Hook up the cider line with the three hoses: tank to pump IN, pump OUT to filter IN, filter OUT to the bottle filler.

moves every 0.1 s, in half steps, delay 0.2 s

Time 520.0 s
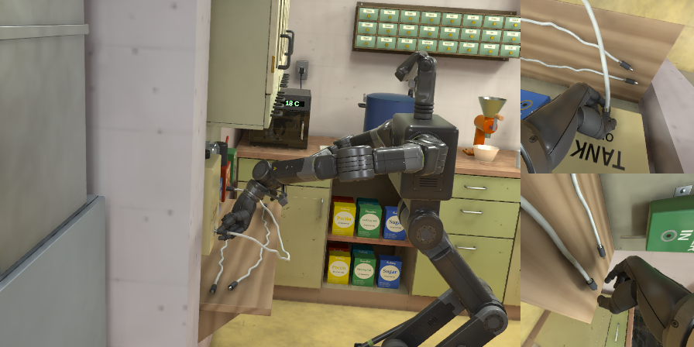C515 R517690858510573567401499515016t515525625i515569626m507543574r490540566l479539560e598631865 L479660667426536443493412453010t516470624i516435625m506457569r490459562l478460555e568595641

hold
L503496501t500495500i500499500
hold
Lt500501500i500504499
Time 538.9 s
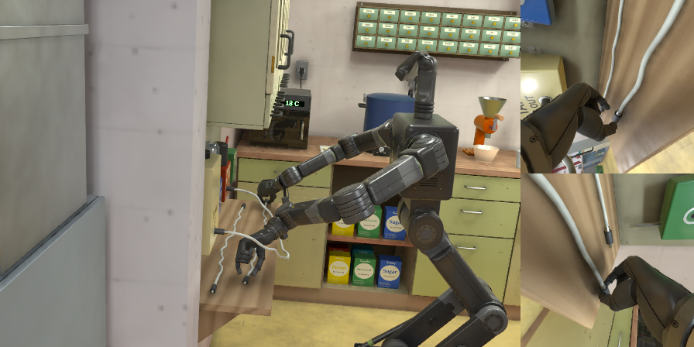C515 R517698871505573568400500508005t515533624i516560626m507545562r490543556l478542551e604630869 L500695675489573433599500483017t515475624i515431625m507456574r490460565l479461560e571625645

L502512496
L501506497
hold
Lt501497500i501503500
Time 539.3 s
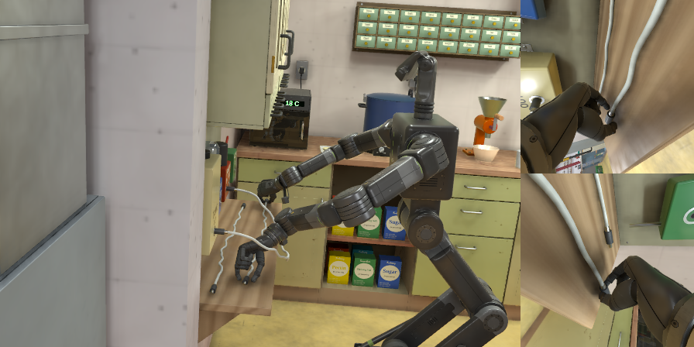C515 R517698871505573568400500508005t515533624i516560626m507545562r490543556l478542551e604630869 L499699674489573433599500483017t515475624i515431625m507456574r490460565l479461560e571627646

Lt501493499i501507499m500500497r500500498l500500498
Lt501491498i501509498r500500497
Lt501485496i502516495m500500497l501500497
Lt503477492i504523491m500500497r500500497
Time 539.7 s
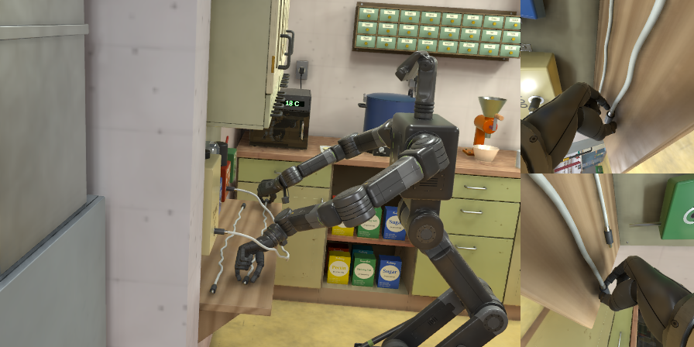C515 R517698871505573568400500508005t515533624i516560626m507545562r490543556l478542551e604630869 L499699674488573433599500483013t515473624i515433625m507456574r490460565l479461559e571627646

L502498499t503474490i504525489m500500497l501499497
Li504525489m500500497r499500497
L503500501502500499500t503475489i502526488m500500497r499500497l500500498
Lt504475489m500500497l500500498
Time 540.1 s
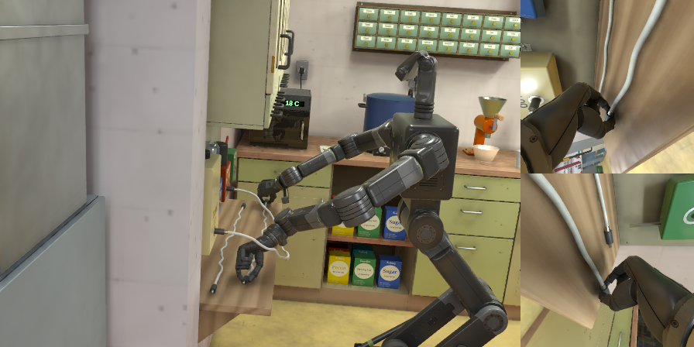C515 R517698871505573568400500508005t515533624i516560626m507545562r490543556l478542551e604630869 L499699674488573432599500483003t515466623i518439624m507456569r491460561l479461556e571627646

Lt505475489m500500497r500499498l500500498
hold
Lm500499498r500499498l500499498
L503500501
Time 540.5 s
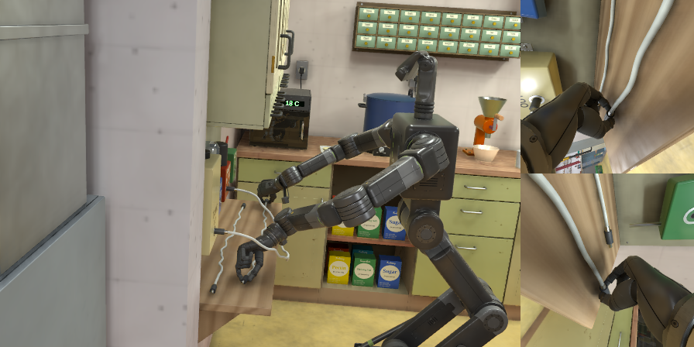C515 R517698871505573568400500508005t515533624i516560626m507545562r490543556l478542551e604630869 L499699674488573433599500483003t514465623i519439624m507456565r490460558l479460553e571627646

L503490501
L501478506499502498500t506475489i502526488m500499499r500498499l500499499
L499466514493508495500t506478491i501523490e486476503
L496462530485514490500t505486495i500516494l500499499e476476518
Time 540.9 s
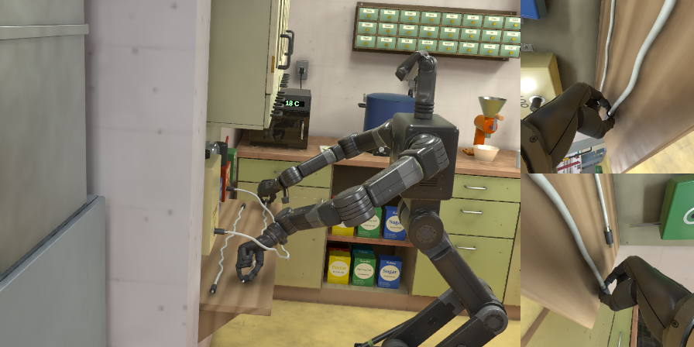C515 R517698871505573568400500508005t515533624i516560626m507545562r490543556l478542551e604630869 L499698674489573433599500483003t515465623i519439624m507455563r490459556l478459551e571627645

L494464542479518484500t503491497i502509497m500500499
L493470552477522481500t500491497
L494476554475524480500
L496476553475524480500t499489497i501511497m500500501
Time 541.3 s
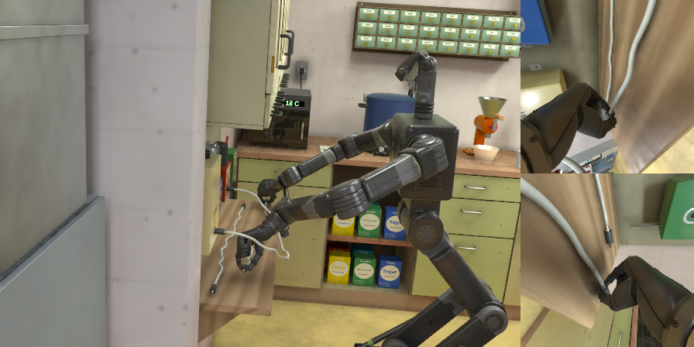C515 R517698871505573568400500508005t515533624i516560626m507545562r490543556l478542551e604630869 L498691681487567426596489474005t519467623i516439624m507455562r490457555l478458550e568623648

L498478552475524480500
L499476551476524479500
L501480550476524479500
L501478550476526479500i502513496l500500501e475480549
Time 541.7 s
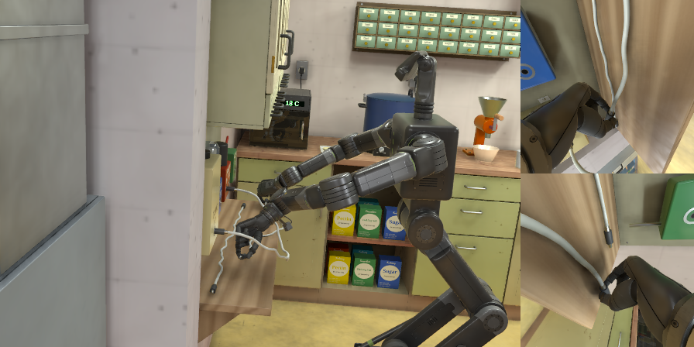C515 R517698871505573568400500508005t515533624i516560626m507545562r490543556l478542551e604630869 L497686691483555418588470462005t518466623i515439624m507455563r490457555l478458550e562620657

L503480549475526480500e477480548
L502480547475524480500e479482549
L505482548476524479500e484486548
L504480546476524479500t498488496l501500500e486484547
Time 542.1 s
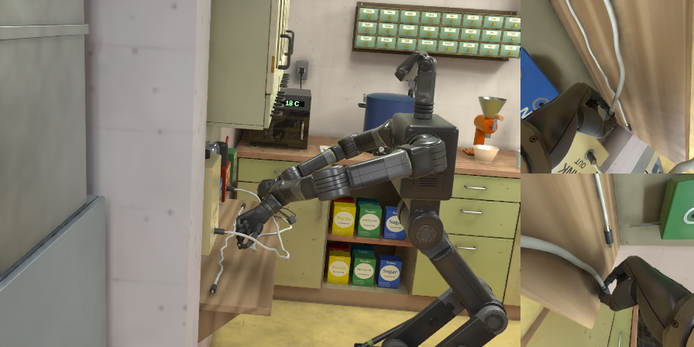C515 R517698871505573568400500508005t515533624i516560626m507545562r490543556l478542551e604630869 L496682701475543413574451454005t518467623i516439625m507455563r490457556l478458551e557617666

L507482544476526479500
L507482544476526479500
L507482544477524481500
L504482544477524481500
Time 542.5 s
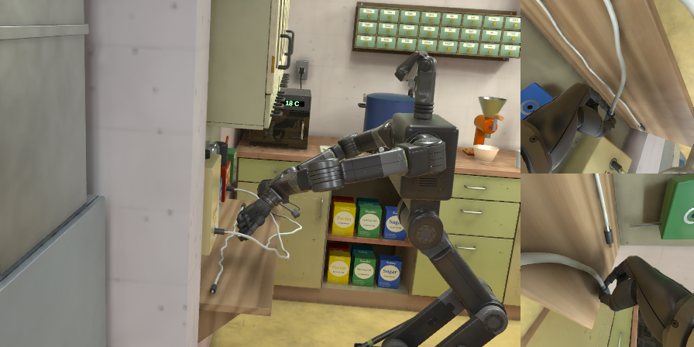C515 R517698871505573568400500508005t515533624i516560626m507545562r490543556l478542551e604630869 L496678711465532412557433453005t516466623i516439625m507455563r490457556l478458551e554614676

L506482543476524479500
L506482543476526479500
L506482543476526479500
L506482543476526479500
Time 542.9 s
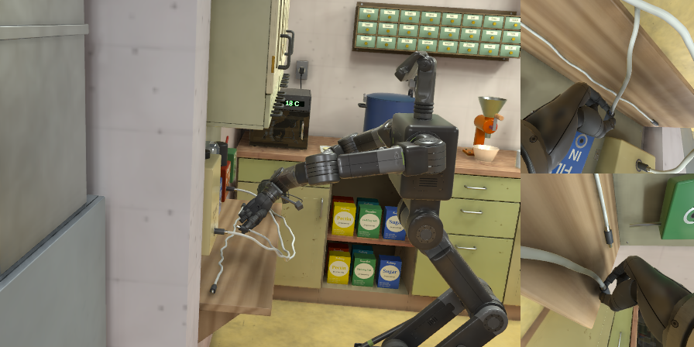C515 R517698871505573568400500508005t514532624i516560625m507545562r490543556l478542551e604630869 L497675720454523414539418457005t516466623i515439625m507455563r490457556l478458551e552612685

L506480543477524481500
L507482540477524481500
L506482538478522482500
L505484532481520483500
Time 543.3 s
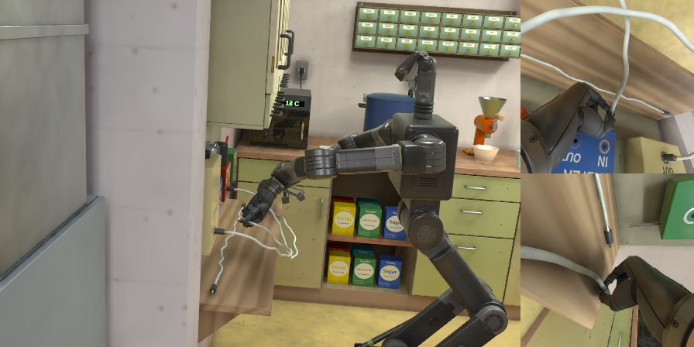C515 R517698871505573568400500508005t514532624i516560625m507545562r490543556l478542551e604630869 L497671729442517420520408466005t516466623i515439625m507455563r490457556l478458551e552610694

L503484529485518486500
L502486524486516487500
L503488521488514491500
L503492514492510493500t498489497e503508514
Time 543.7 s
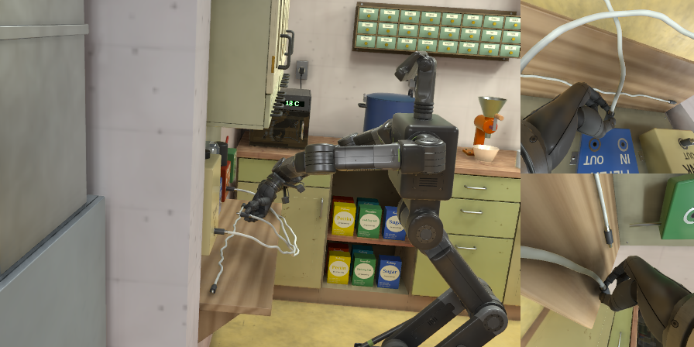C515 R517698871505573568400500508005t514532624i516560625m507545562r490543556l478542551e604630869 L497668736434514426506403476005t516466623i515439625m507455563r490457556l478458551e552608701

L504494507495506496500e503516505
Le502518499
hold
Lt499487496i503515495
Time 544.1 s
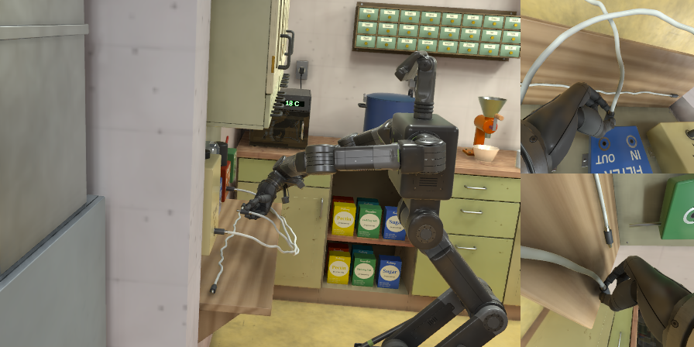C515 R517698871505573568400500508005t514532624i516560625m507545562r490543556l478542551e604630869 L497667740429513430499402482005t516466624i515439625m507455563r490457556l478458551e553609704

Lt499489496i502514495
hold
L502498499
hold
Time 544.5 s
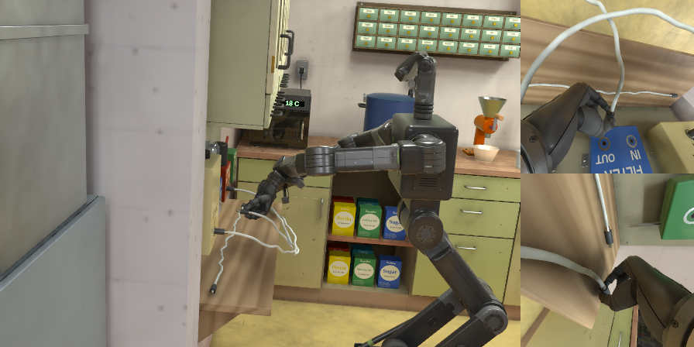C515 R517698871505573568400500508005t514532624i516560625m507545562r490543556l478542551e604630869 L497667740429513430499402483005t516466624i515439625m507455563r490457556l478458551e553610703

hold
hold
hold
Rt504516495i502487495
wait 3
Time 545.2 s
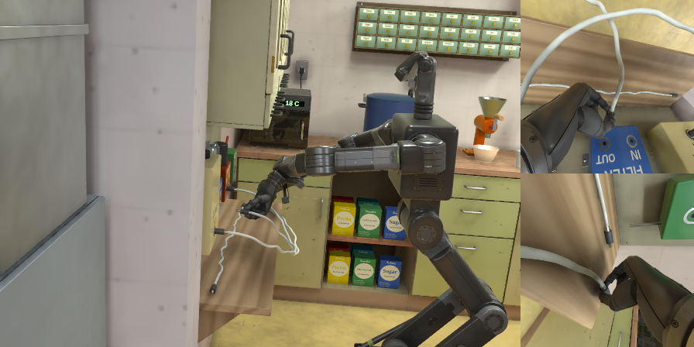C515 R517698871505573568400500508005t514532624i516560625m507545562r490543556l478542551e604630869 L497667740429513430499402482005t516466623i515439625m507455563r490457556l478458551e553610703

hold
L492488498500500496500e502508503
L480478498500498493500e503512505
L467466496498498489500e504512511
L461462497499498487500e504502519
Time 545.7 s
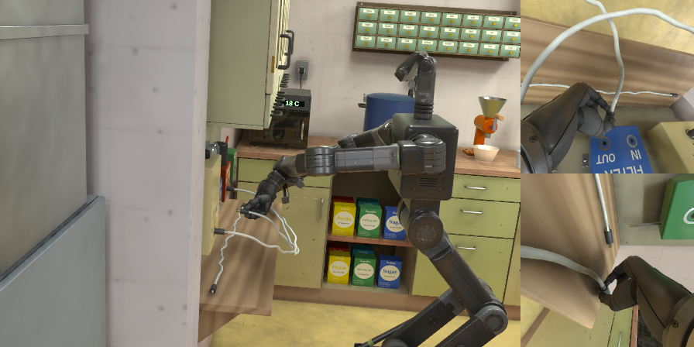C515 R517698871505573568400500508005t515532624i516560625m507545562r490543556l478542551e604630869 L497666740430514430498402482005t516466623i515439625m507455563r490457556l478458551e553610703

L460466498498500489500
L464476498500500493500
L472486500t498489497
L481494499
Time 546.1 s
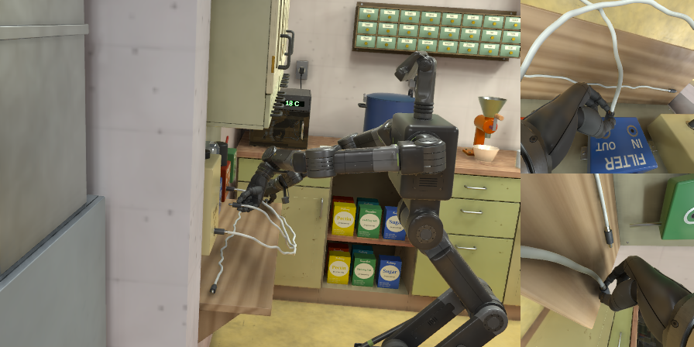C515 R517698871505573568400500508005t515532624i516560625m507545562r490543556l478542551e604630869 L489660739432519429491402483005t516466623i515439625m507455563r490457556l478458551e553611706

L492498498
hold
L501498497
hold
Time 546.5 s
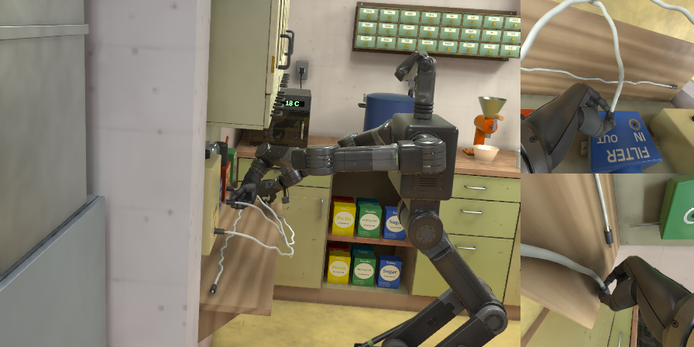C515 R517698871505573568400500508005t515532624i516560625m507545562r490543556l478542551e604630869 L485659740432520429489402483005t515466624i515439625m507455563r490457556l478458551e554610709

hold
hold
L502496499
L495496499
L490496499
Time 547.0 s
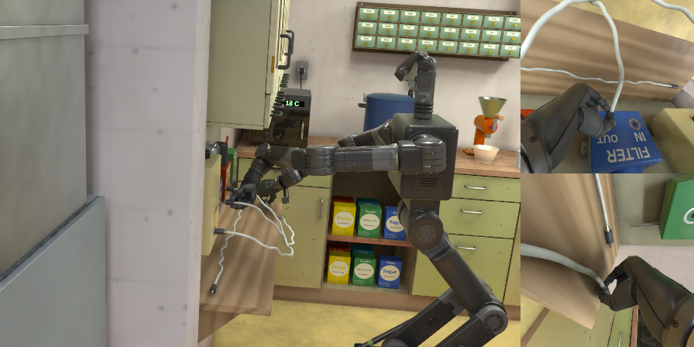C515 R517698871505573568400500508005t515532624i516560625m507545562r490543556l478542551e604630869 L484659740432520429489402483005t515466624i515439625m507455563r490457556l478458551e554610710

L487498498
L490498499
L493498500
Lt498487496i503515495
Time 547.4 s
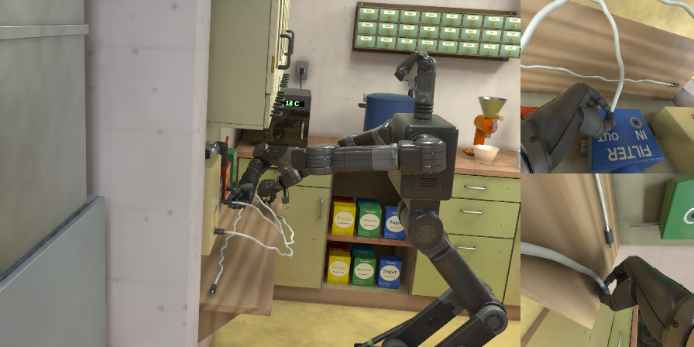C515 R517698871505573568400500508005t515532624i516560625m507545562r490543556l478542551e604630869 L482659740432520429489402483005t515466624i515439625m507455563r490457556l478458551e554610711

Lt498484494i503518493
Lt499481493i504521492
Lt499478491i504524490
Lt500476490i505527488
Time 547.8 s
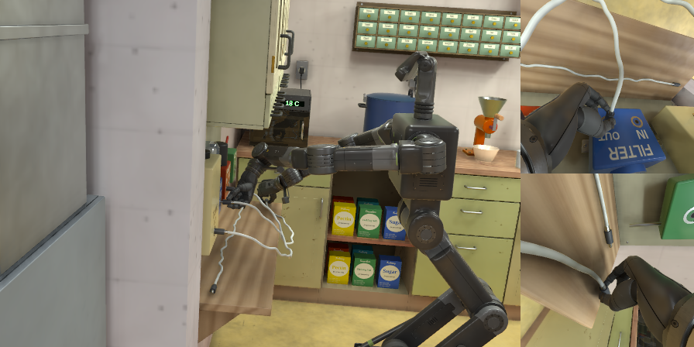C515 R517698871505573568400500508005t515532624i516560625m507545562r490543556l478542551e604630869 L481659740432520429489402483004t515466624i516439625m507455563r490457556l478458551e555610713

Lt500473488i502529486
L502498496499500498500t501473488
L501498497i505529486
hold
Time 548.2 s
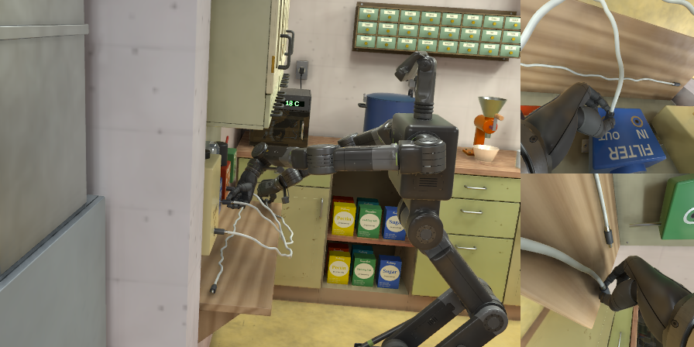C515 R517698871505573568400500508005t515532624i516560625m507545562r490543556l478542551e604630869 L481659740432520429490402483004t515466623i517439625m507455563r490457556l478458551e555610713

hold
hold
L498496497500500496500
L495492496499502491500
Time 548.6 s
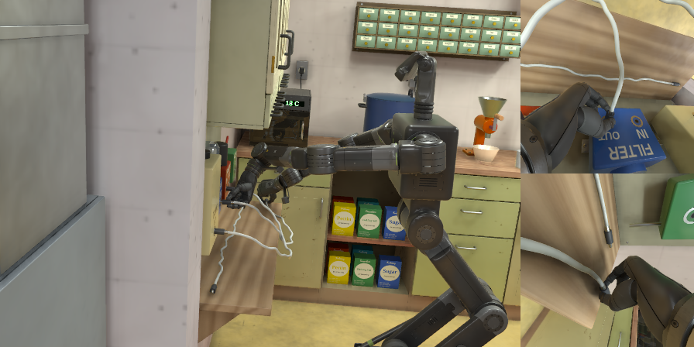C515 R517698871505573568400500508005t515532624i516560625m507545562r490543556l478542551e604630869 L481659740432520429489402483004t515465623i516439625m507455563r490457556l478458551e555610713

L488486495499502487500
L481482495500504484500
L475482493499504487500
L473484493498504489500
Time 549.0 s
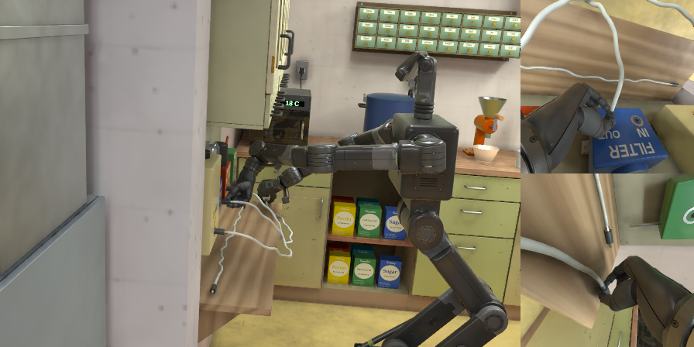C515 R517698871505573568400500508005t515532624i516560625m507545562r490543556l478542551e604630869 L480658740433524429482403484003t516465623i516439625m507455563r490457556l478458551e555610715

L470488492498502492500t502476489i505531486
L469486490e541488580
L479486491501502502500e526492550
L485482490
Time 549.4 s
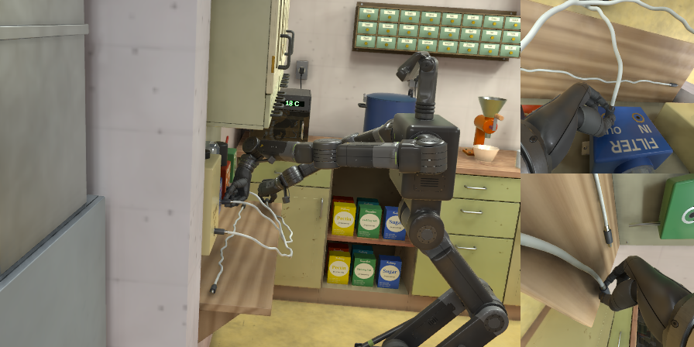C515 R517697871505573568400500508005t515532624i516560625m507545562r490543556l478542551e604630869 L478657740435530430473405484000t520460621i515435626m507455563r490457556l478458551e560609726

L490484490500502504500
Rt504516494i502488496
L490486490
hold
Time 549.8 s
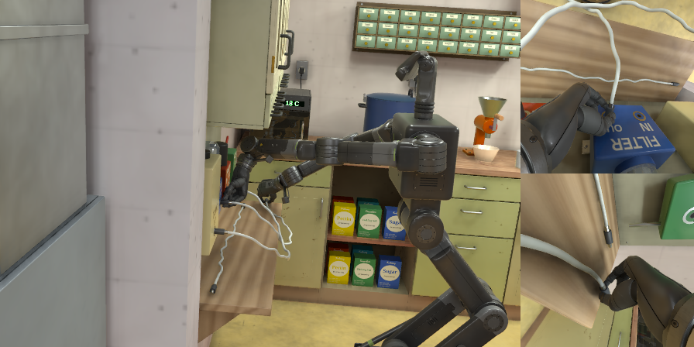C515 R517698871505573568400500508005t515532624i516560625m507545562r490543556l478542551e604630869 L477657740435531431472405484000t521457620i514432626m507455563r490457556l478458551e563608733

hold
hold
hold
hold
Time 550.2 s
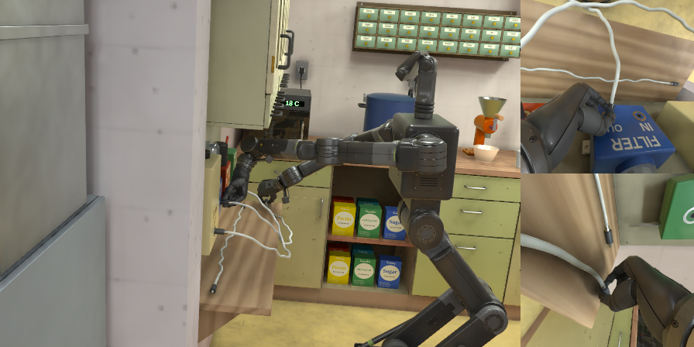C515 R517698871505573568400500508005t516533624i516560625m507545562r490543556l478542551e604630869 L477657740435531431472405484000t521457620i514432626m507455563r490457556l478458551e563608733

hold
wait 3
L492490493500498512500e475496457
L499494494499498519500e459496424
L503498494500498521500
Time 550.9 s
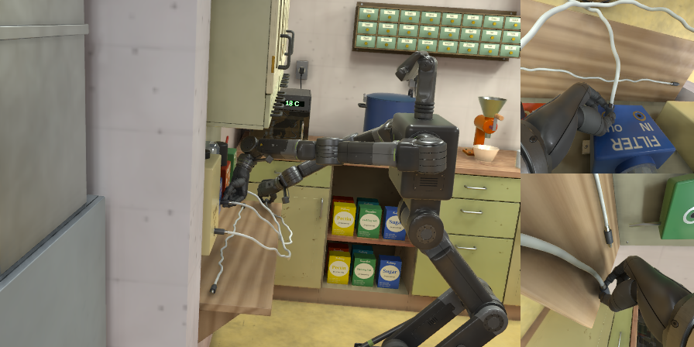C515 R517698871505573568400500508005t516533624i516560625m507545562r490543556l478542551e604630869 L477657740435531431472405484000t521457620i514432626m507455563r490457556l478458551e563608733

L508500493501496522500
Rt503517495i502486496 L510502497500496521500e488512463
Rt503515495i502487496 L507500496t500478489i506532486e494514481
Le500510493
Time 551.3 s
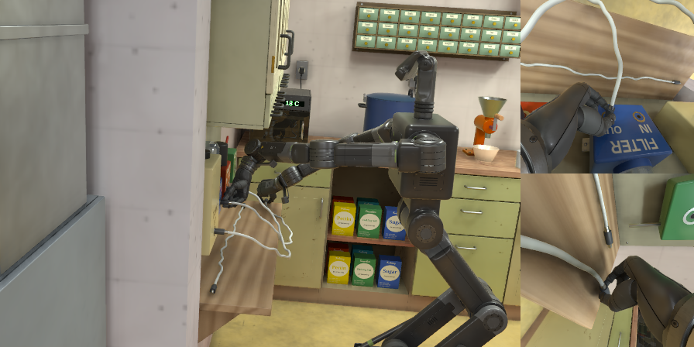C515 R517698871505573568400500508005t516533624i516560625m507545562r490543556l478542551e604630869 L477658740433524430483403483000t519460622i515434626m507455563r490457556l478458551e557608720

Ri502486495 Lt502477489i506529488
hold
Lt502475488i506531487
hold
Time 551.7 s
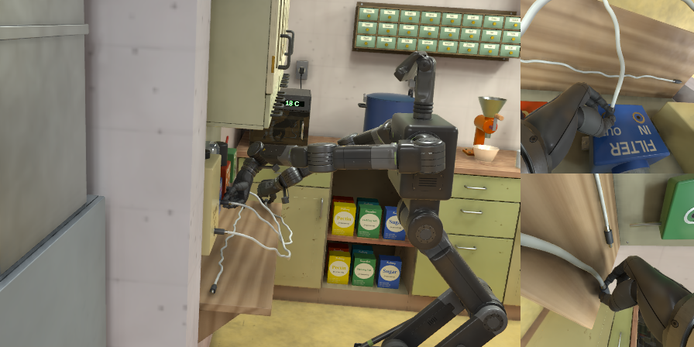C515 R517698872505573568400500508005t516533624i516560626m507545562r490543556l478542551e604630869 L478658740432520429488402483001t519461622i515435626m507455563r490457556l478458551e556610716

Lt502479490i505526489
R501490497 L503496498t501491497i502512497
R501482497 Lt500501500i499500500
R500470496503496498500 L503498498i499499500
R499464491508490493500 L502498499501500502500t500502500i500499500
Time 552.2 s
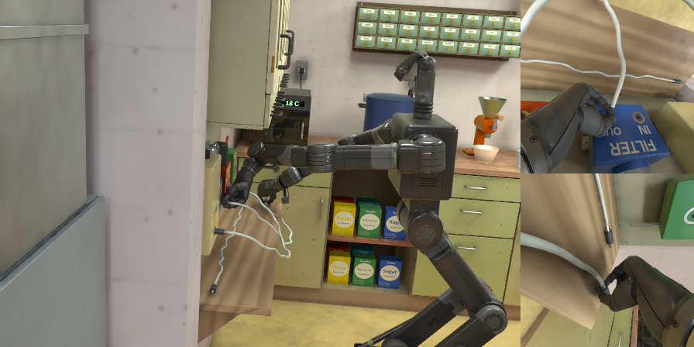C515 R517698871505573568400500508005t516533624i516560625m507545562r490543556l478542551e604630869 L478658740432520429489402483002t519461622i516435626m507455563r490457556l478458551e556610717

R497466486511480487500 Lt500502500i500499500
R495472482513474483500 Lt500505500i500497499
R495476482516472479500 L504496500t498508501i500497499m500499503r500501502l500501501
R494478481516470479500 L509494504t497508501i500499499m500502507r500502506l501502505
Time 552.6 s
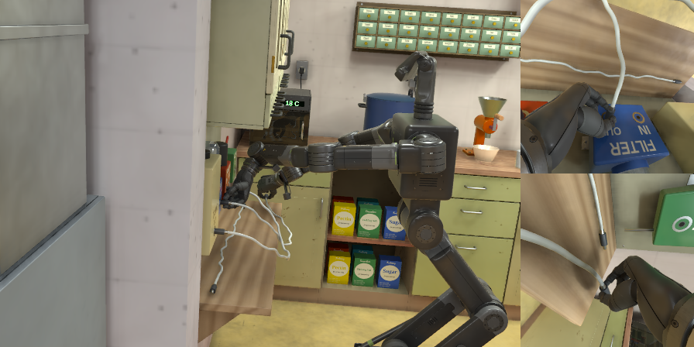C515 R516692870503570571400504501005t516533624i516560625m507545562r490543556l478542551e604627870 L478658740432520429489402483006t519464622i515432626m507455563r490457556l478458551e556610717

R494478481516470479500 L519486512t497506502i500501500m500502507r500501504l500502504
R494478481517468481500 L531478522501498502500m499501507r500503504l500501506
R494478481516468479500 L540466521507496508500m500501504r500501505
R495478482516470479500 L544456512512492514500i500501500m500500502l501500503
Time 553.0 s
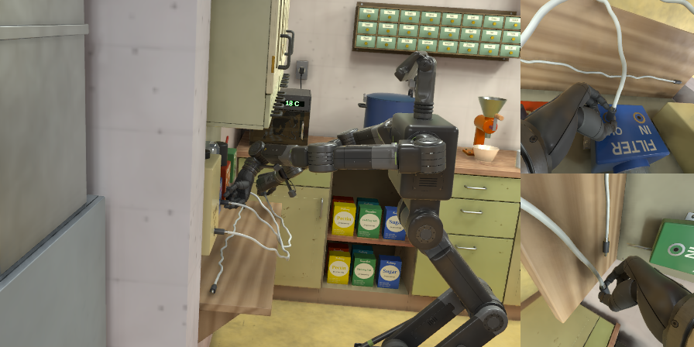C515 R514687867497562579404519481005t516533624i516560625m507545562r490543556l478542551e603624871 L479657742432520429489402483015t516473624i515430625m507456569r490459560l478460555e556609717

R494478481516470479500t500515495 L541450495518488520500t500501500m500500502r500499503
R495478480517468481500 L541450483523484524500
R494478481517468481500 L540458473526482525500
R495478482516470479500e488478500 L538468469526482525500
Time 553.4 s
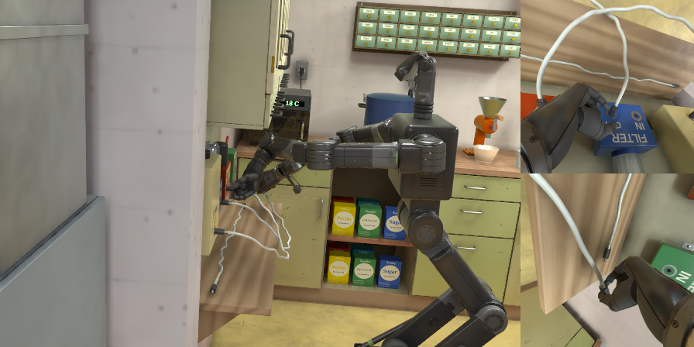C515 R512683864488554584414536464005t517533624i516560625m507545562r490543556l478542551e601622871 L487650745434519428499403475016t515474625i515431625m507457573r490460565l479460559e553606709

R495478482516470479500 L536478466526482525500
R495478482518470478500 L533488460526482525500l500500501
R495480482518470478500 L531500454525480523500
R495476482516468479500 L528508449525480523500
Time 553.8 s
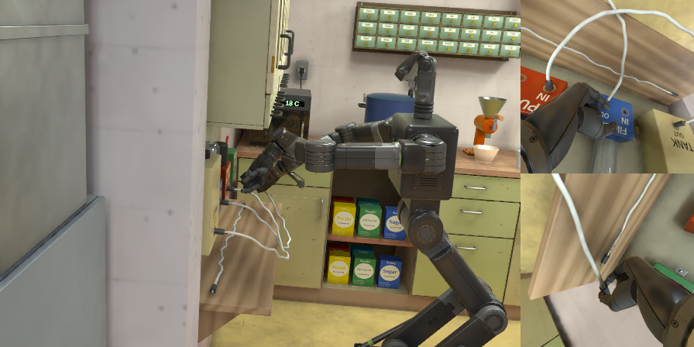C515 R510679861476546585429552452005t516533624i515560625m507545562r490543556l478542551e599618871 L495643739439522424519411459016t515475625i515431625m506457574r490459566l479460559e551604695

R495476482516468479500 L526518446525480523500
R496478484516470479500 L523524443525480523500e510522437
R496478484516470479500 L519532441524478521500
R496478484518468478500 L516538435525478520500
